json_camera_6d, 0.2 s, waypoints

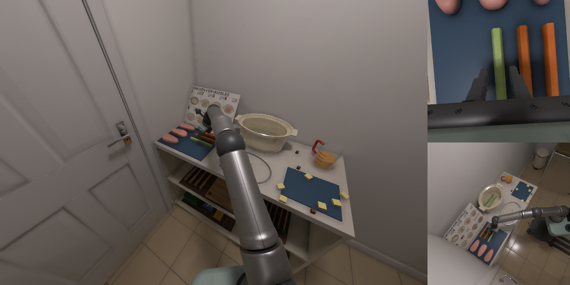R -86 -44 940, -38 56 73, 52 -53 67, 33. Base. Head -5 38. Camera 614, 0 -79 -62
{"arm": {"position": [-0.086, -0.044, 0.940], "rotation": [-0.763, -0.640, 0.088, 0.520, -0.527, 0.672], "gripper": 0.033}, "base": [0.000, 0.000, 0.000], "head": [-0.088, 0.665]}

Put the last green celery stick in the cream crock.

{"arm": {"position": [-0.089, -0.039, 0.947], "rotation": [-0.764, -0.640, 0.087, 0.519, -0.528, 0.672], "gripper": 0.033}, "base": [0.000, 0.000, 0.000], "head": [-0.086, 0.662]}
